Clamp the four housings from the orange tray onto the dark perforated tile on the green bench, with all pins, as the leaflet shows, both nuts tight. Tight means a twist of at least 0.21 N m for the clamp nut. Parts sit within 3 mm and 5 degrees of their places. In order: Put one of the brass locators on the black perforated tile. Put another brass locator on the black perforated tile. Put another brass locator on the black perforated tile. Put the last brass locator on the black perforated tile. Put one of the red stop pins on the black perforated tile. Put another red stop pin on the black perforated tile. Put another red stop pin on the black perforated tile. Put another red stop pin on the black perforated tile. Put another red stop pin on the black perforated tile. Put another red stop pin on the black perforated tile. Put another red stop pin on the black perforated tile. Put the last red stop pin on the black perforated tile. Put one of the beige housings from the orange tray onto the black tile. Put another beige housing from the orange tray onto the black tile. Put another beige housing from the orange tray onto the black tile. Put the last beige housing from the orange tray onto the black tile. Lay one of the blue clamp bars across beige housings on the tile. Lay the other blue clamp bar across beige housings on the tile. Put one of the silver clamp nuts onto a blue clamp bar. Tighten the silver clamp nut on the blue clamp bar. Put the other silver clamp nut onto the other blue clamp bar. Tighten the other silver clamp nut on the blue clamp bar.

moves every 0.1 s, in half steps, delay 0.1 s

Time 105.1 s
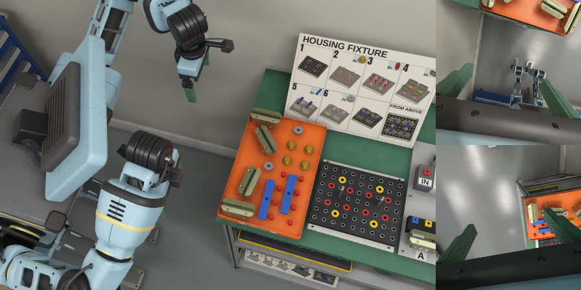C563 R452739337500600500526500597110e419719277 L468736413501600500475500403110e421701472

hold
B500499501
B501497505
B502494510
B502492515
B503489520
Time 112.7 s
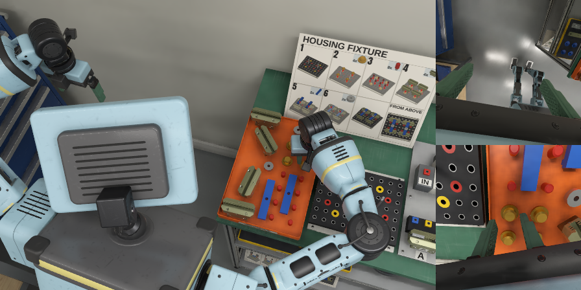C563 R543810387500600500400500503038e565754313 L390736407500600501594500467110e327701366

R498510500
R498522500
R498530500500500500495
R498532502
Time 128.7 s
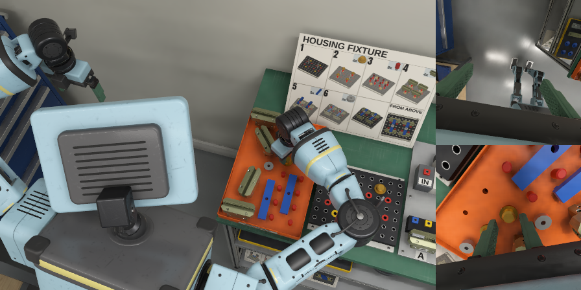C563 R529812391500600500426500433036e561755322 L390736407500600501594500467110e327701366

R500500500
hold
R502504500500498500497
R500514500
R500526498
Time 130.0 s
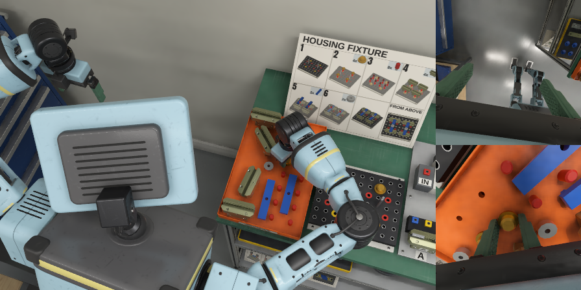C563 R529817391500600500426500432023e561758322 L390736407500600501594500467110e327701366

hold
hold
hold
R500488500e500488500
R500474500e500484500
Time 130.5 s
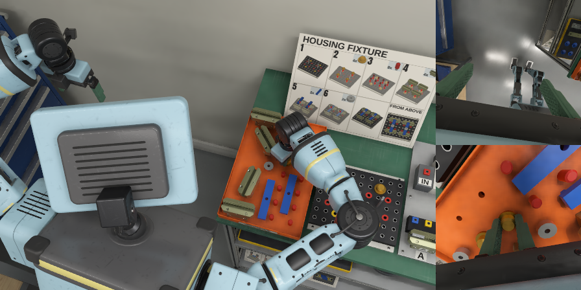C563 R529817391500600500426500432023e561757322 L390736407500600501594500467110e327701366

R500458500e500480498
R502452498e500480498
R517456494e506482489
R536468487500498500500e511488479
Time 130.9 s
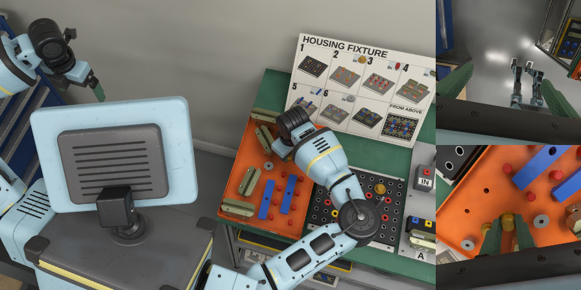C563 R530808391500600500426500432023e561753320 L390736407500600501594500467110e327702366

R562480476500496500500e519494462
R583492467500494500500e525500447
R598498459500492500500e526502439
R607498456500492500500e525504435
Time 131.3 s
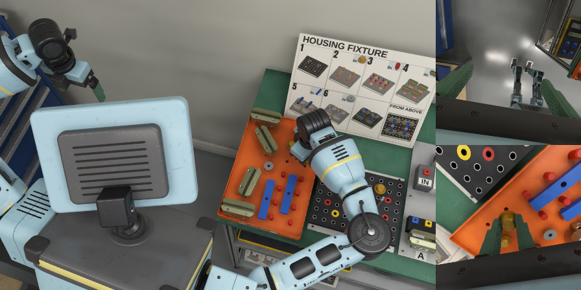C563 R547805384500600500430500429023e567753309 L390736407500600501594500467110e327701366

R600498459500494500500e520506442
R588500463498494500500e512504455 Le500498500
R568514473
R547532482500496498500
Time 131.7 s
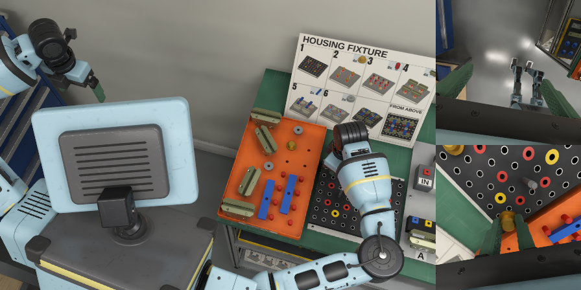C563 R567806376499600500433500426023e570754299 L390736407500600501594500467110e327701366

R524540489
R508528497
R500516500
hold
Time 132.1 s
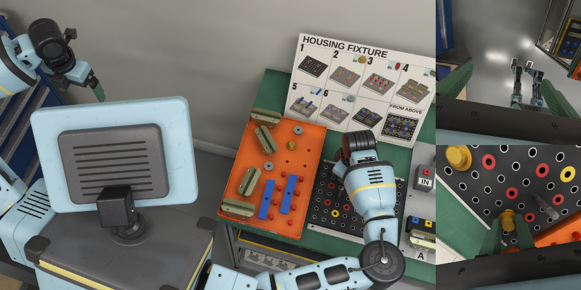C563 R570812374500600500434500425023e570756298 L390736407500600501594500467110e327701366

hold
R500500500
R500502500
R500504500
R500506500
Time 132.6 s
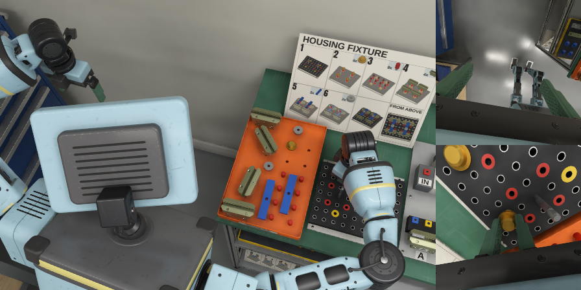C563 R570813374500600500434500425023e570756298 L390736407500600501594500467110e327701366

R500508500
R500508500
R500508500
R500510500
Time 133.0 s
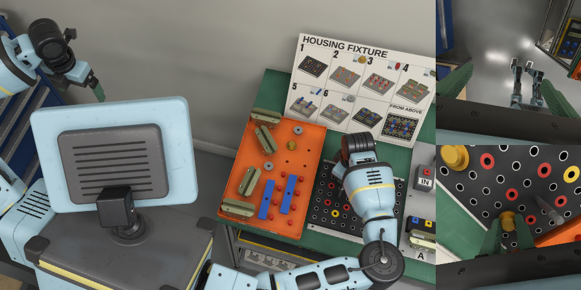C563 R570815374500600500434500425023e570757298 L390736407500600501594500467110e327701366

R500508500
R500508500
R500508500
hold
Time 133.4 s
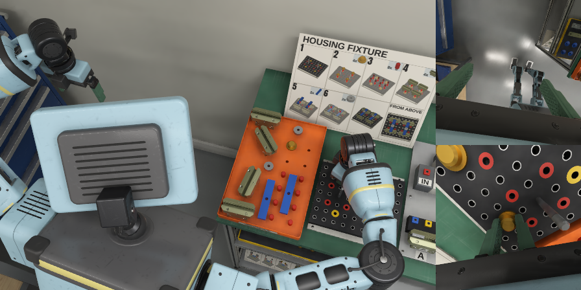C563 R570816374500600500434500425023e570758298 L390736407500600501594500467110e327701366

hold
R500504500502500500515
R500504500502500500510
hold
hold
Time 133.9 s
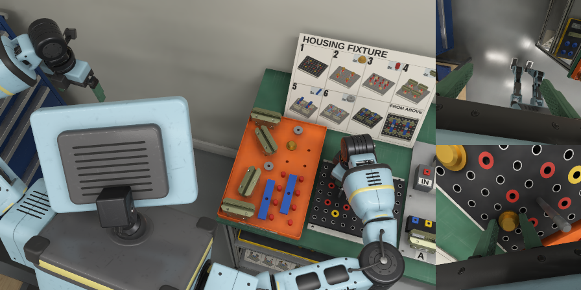C563 R570817374500600501434501425033e570758297 L390736407500600501594500467110e327701366

R500496500
R500482500
R500468500
R497456504
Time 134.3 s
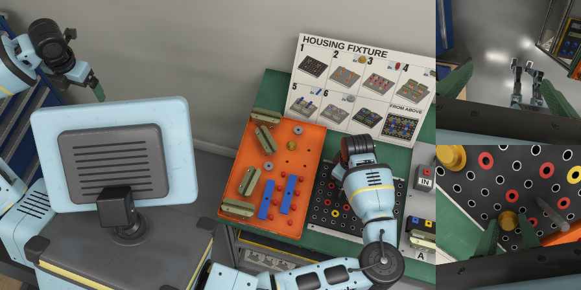C563 R570814374500600501434501425033e570757297 L390736407500600501594500467110e327701366

R491450507
R475464519498498500500e495482525
R459484535498496500503e489484537
R441496551500496500500e485494552
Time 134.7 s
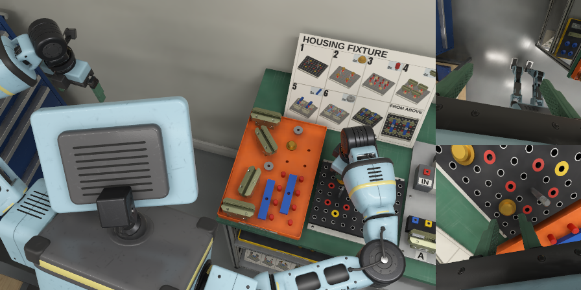C563 R566806377500600500434500424034e569754302 L390737407500600501594500467110e327702366

R425498565500496500500e477496566
R414504567498494500500e469500579
R413496573502494500500e463492580
R419504564500496502500e462498572
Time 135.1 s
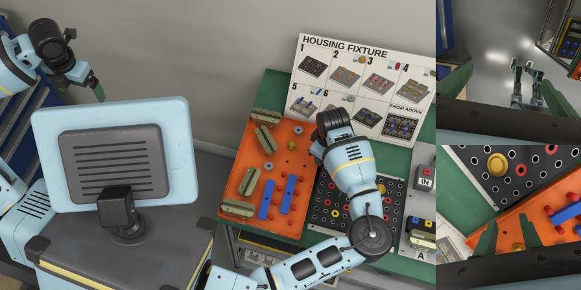C563 R549805391500600500437500422036e563753318 L390736407500600501594500467110e327701366

R430502557500496502500e461500567
R445512547500496500500e467506550
R459526535e473510539
R477530519502498500500
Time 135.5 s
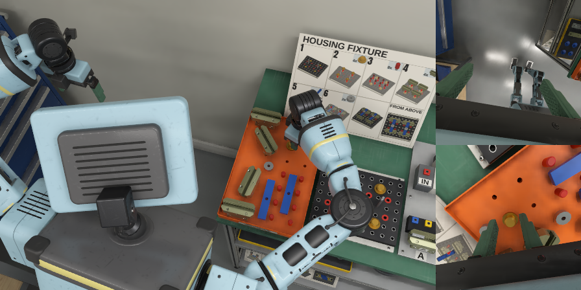C563 R535808403500600499440499420036e555754330 L390736407500600501594500467110e327701366

R491526507
R498518500
R500504500
hold
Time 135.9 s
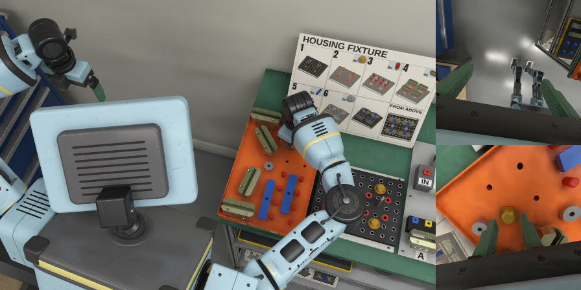C563 R533812405500600500440500420036e555755331 L390736407500600501594500467110e327701366

hold
R500514500500500500497
R500526500
R500526498
R500516500
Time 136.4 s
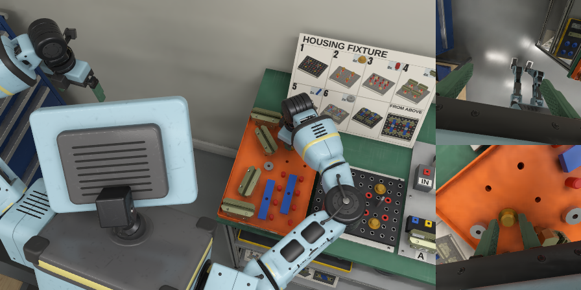C563 R533816405500600500440500420033e555757331 L390736407500600501594500467110e327701366

hold
R500502500
R500500500500500500467
hold
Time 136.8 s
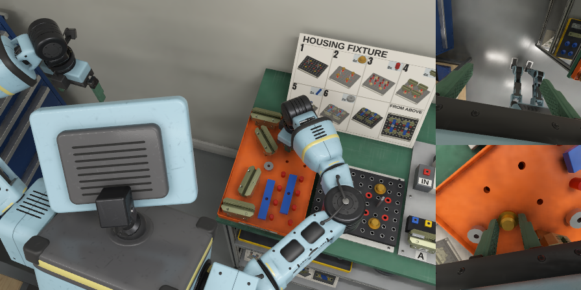C563 R533817405500600500440500420032e555758331 L390736407500600501594500467110e327701366

hold
hold
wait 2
R500488500
R500474500
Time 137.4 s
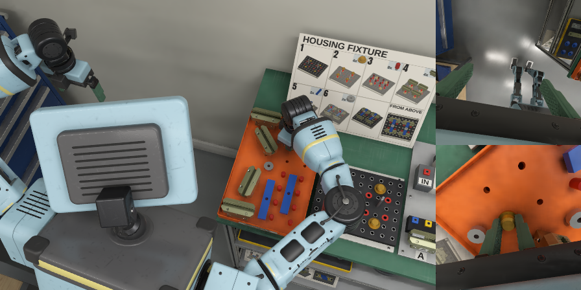C563 R533817405500600500440500420023e555758331 L390736407500600501594500467110e327701366

R500462500
R502456498
R508454487
R514462472e517476476
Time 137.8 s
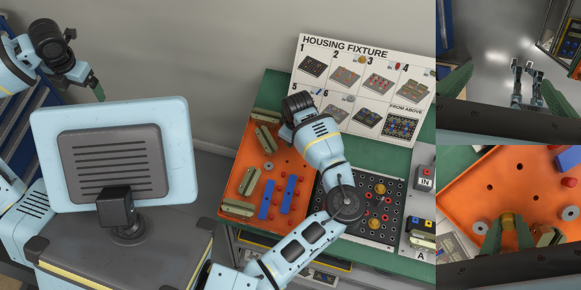C563 R534809404500600501440500420023e555754330 L390736407500600501594500467110e327701366

R525472449498498500500
R536480428
R546482411500496500500
R550484402
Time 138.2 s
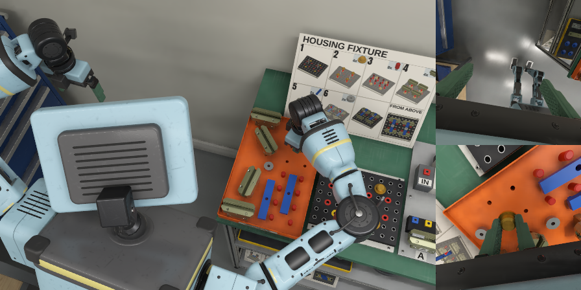C563 R540803391500600500441500419023e564752315 L390736407500600501594500467110e327702366

R550482398500496500500
R550482398
R550482398498498500500e524496394
R550486400498496502500
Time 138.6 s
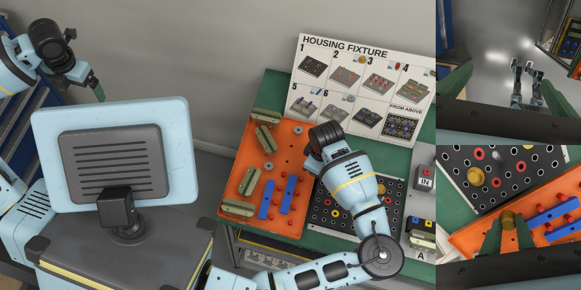C563 R551799369500600501443501418023e571752292 L390736407500600501594500467110e327702366

R547504409
R541524419498498500500
R528548443
R516564468500498500500
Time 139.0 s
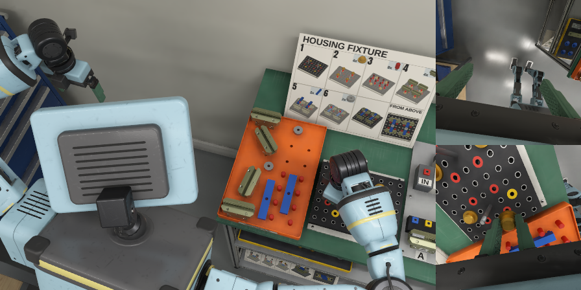C563 R560802350500600500445500416023e572755274 L390736407500600501594500467110e327701366

R508554489
R502534498
R500516500
hold
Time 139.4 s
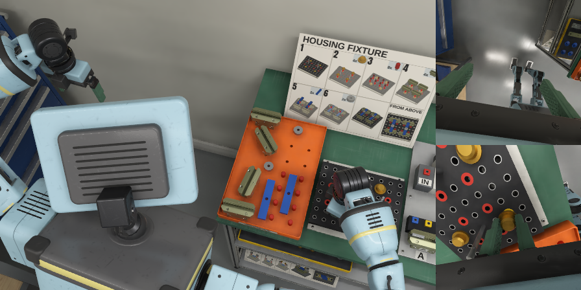C563 R561812348500600500446500416023e572757271 L390736407500600501594500467110e327701366

hold
hold
R500502500
hold
R500504498
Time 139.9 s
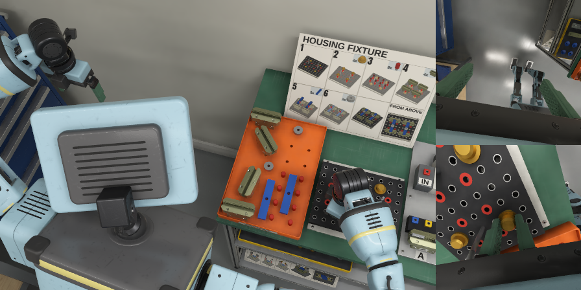C563 R561813348500600500446500416023e572757271 L390736407500600501594500467110e327701366

R500508498
R500510500
R500508500
R500508500
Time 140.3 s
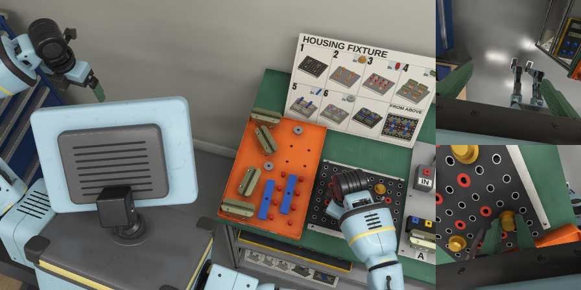C563 R561815347500600500446500416023e572758271 L390736407500600501594500467110e327701366

R500508500
R500508500
R500508500
hold
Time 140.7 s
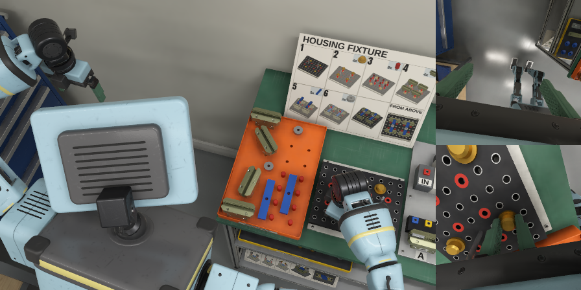C563 R561816347500600500446500416023e572758271 L390736407500600501594500467110e327701366

R500502500
hold
hold
R500502500500500500515
R500502500500500500510
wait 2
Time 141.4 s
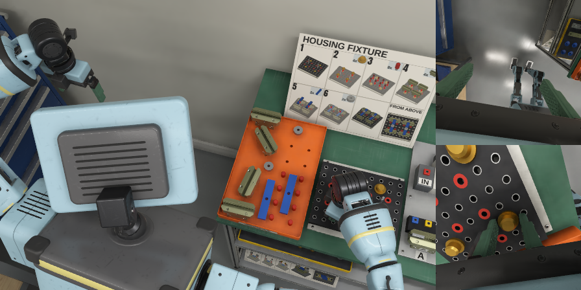C563 R561817347500600500446500416033e572758271 L390736407500600501594500467110e327701366

R500492500
R500474500
R498456502
R496446503500498500500
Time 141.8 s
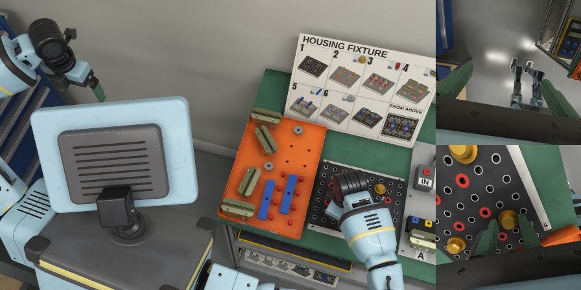C563 R561813347500600500446500416033e572757271 L390736407500600501594500467110e327701366

R488450516500494500500
R473468533500490500500
R457484553500482500497e502486563
R440494571500476500500e499482583
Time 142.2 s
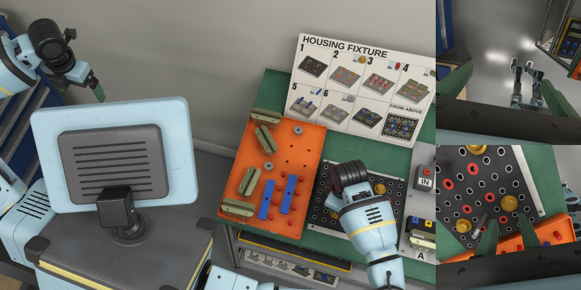C563 R557804352500600500451500413033e572755279 L390736407500600501594500467110e327701366

R435498578500474500497
R437500574500476500500
R447510563500480500500
R457530549500484500500
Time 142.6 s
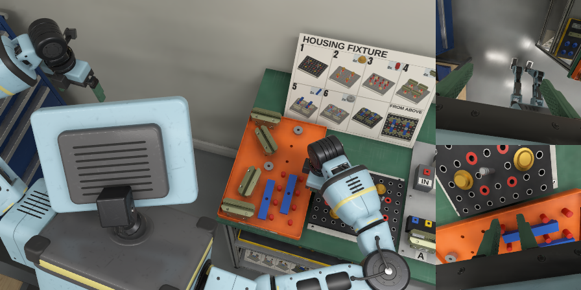C563 R544804369500600500468500405027e570753299 L390736407500600501594500467110e327701366

R474538531500488500500
R488534515
R497522504
R500510500
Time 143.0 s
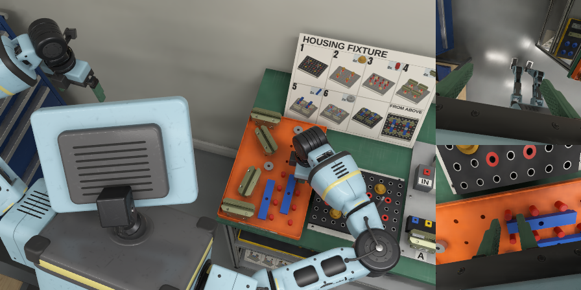C563 R539811375500600499475499403027e568756304 L390736407500600501594500467110e327702366

hold
hold
hold
R500516500502500500495
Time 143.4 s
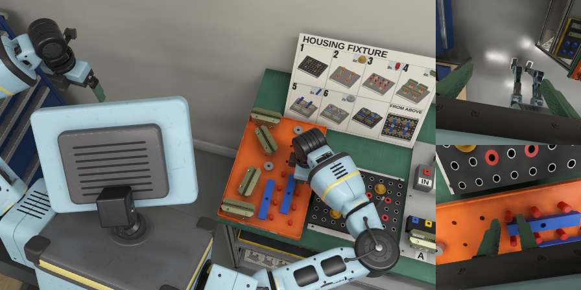C563 R539812375500600500475500403027e568756304 L390736407500600501594500467110e327702366

R500532498
R500530498e500504500
R500520500
R500508502
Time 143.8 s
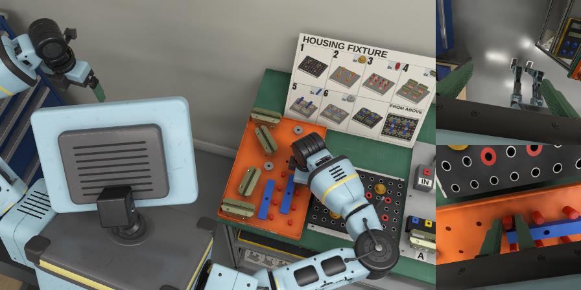C563 R539817375500600500475500403022e569757304 L390736407500600501594500467110e327702366

hold
hold
R500500500500500500477
hold
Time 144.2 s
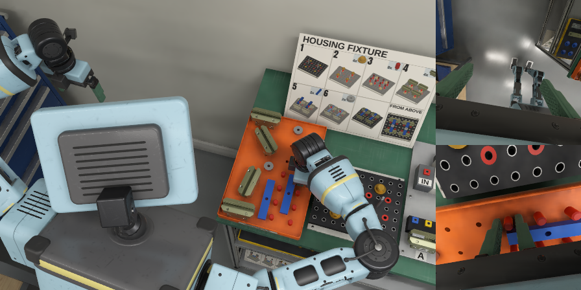C563 R539818375500600500475500403014e569757304 L390736407500600501594500467110e327702366

hold
hold
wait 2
R500488500
R500472500
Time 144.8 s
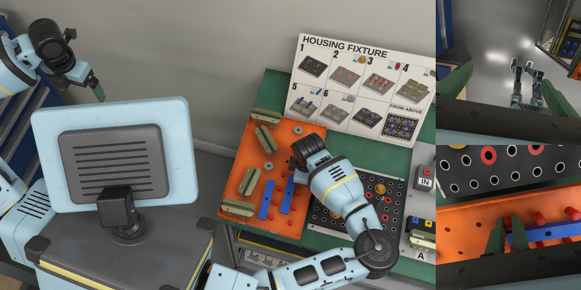C563 R539817375500600500475500403012e569757304 L390736407500600501594500467110e327702366

R500456500
R502444500
R508430497
R519426494498502500500
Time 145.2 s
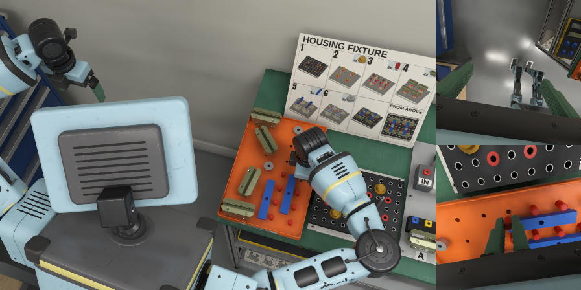C563 R540804374500600501475501403012e569753303 L390736407500600501594500467110e327702366

R544444488498504500500e505478476
R571466481500504500500e509486463
R594482474500506500500
R609490470500506500500
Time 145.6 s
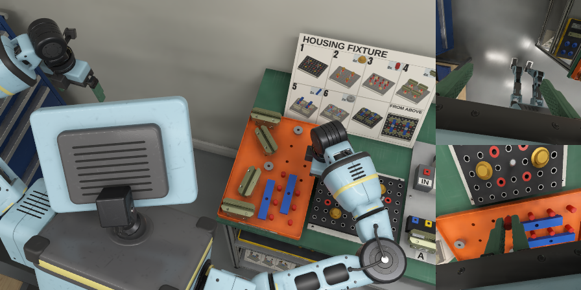C563 R554796370500600500471500404012e570751296 L390736407500600501594500467110e327702366

R615492467500508498500
R617492467500508498500
R615492467500508498500e506500473
R613498467498508498500e503496480
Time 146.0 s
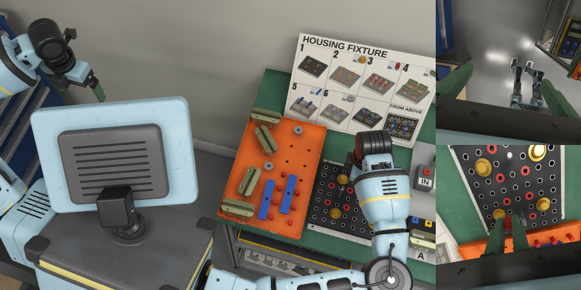C563 R579794363500600500466500406012e572752288 L390736407500600501594500467110e327701366

R609522470500506500500e502504488
R596546475500506500500e501512494
R565568483
R534576490
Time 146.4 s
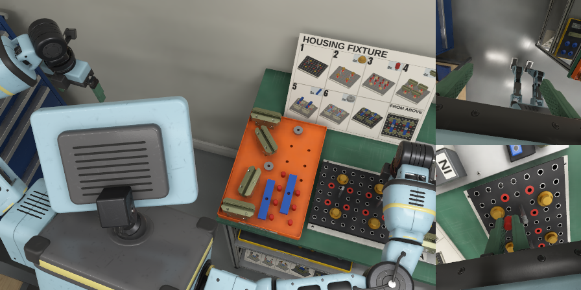C563 R599803357499600500462499408012e572754286 L390736407500600501594500467110e327701366

R513564496
R504540501
R500518502
R498506500
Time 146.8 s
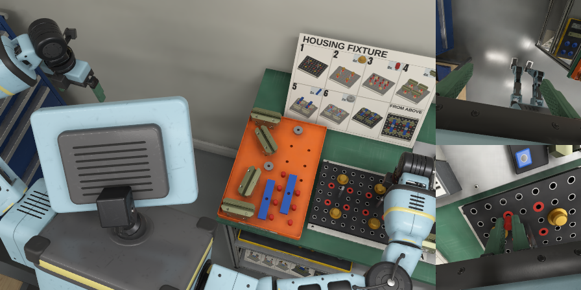C563 R601812357500600500462500408012e572757286 L390736407500600501594500467110e327701366

hold
hold
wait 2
R498502502502500500500
R498506502
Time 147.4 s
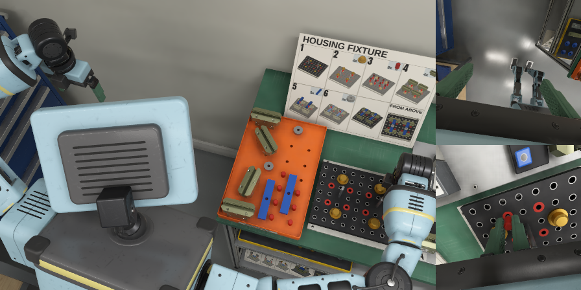C563 R601813357500600500462500408012e572757286 L390736407500600501594500467110e327701366

R500508500
R500510500
R500510500
R500510500
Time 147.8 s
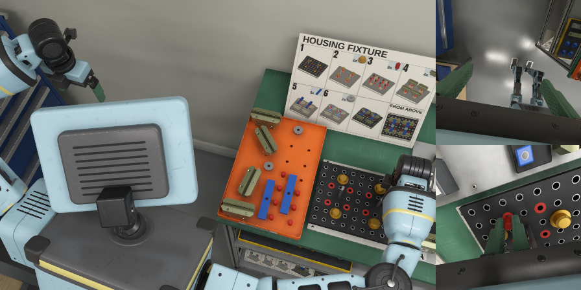C563 R601815357500600501462501408012e572757285 L390736407500600501594500467110e327701366

R500510500
R500508500
R500508500
hold
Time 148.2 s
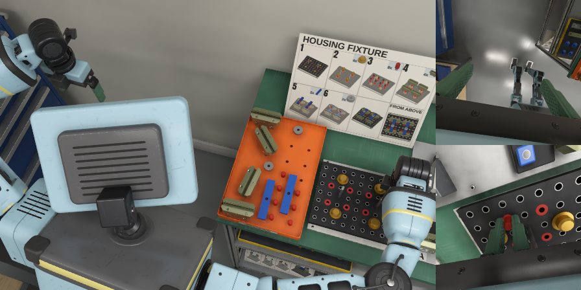C563 R601817357500600501462501408012e572758286 L390736407500600501594500467110e327701366

hold
R500502500500500500514
R500502500500500500510
hold
hold
